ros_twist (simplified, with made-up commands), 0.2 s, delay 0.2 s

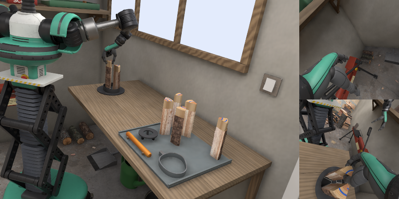R 448 -257 223, 2 -2 -100, -25 97 -2, 25, tips 15 26 124, 25 66 126, 6 66 125, -10 43 56, -22 42 51. L 412 324 294, 0 0 -100, -99 -11 0, 96, tips 15 12 123, 21 -106 124, 4 -106 125, -13 -107 122, -28 -104 102. Base. Camera -1085 -832 643, 91 16 -38, 21 -97 11

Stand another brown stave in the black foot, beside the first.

right_twist: {linear: {x: 0.002, y: 0.001, z: -0.024}, angular: {x: 0.00, y: 0.00, z: 0.00}}
right_gripper: {position: 0.010}
right_thumb: {thumb_x: 0.000, thumb_y: 0.000, thumb_z: 0.000}
right_index: {index_x: 0.000, index_y: 0.000, index_z: 0.000}
right_middle: {middle_x: 0.000, middle_y: 0.000, middle_z: 0.000}
right_ring: {ring_x: 0.000, ring_y: 0.000, ring_z: 0.000}
right_little: {little_x: 0.000, little_y: 0.000, little_z: 0.000}
left_twist: {linear: {x: 0.000, y: 0.000, z: 0.000}, angular: {x: 0.00, y: 0.00, z: 0.00}}
left_gripper: {position: 0.096}
left_thumb: {thumb_x: 0.000, thumb_y: 0.000, thumb_z: 0.000}
left_index: {index_x: 0.000, index_y: 0.000, index_z: 0.000}
left_middle: {middle_x: 0.000, middle_y: 0.000, middle_z: 0.000}
left_ring: {ring_x: 0.000, ring_y: 0.000, ring_z: 0.000}
left_little: {little_x: 0.000, little_y: 0.000, little_z: 0.000}
cmd_vel: {linear: {x: 0.000, y: 0.000}, angular: {z: 0.00}}
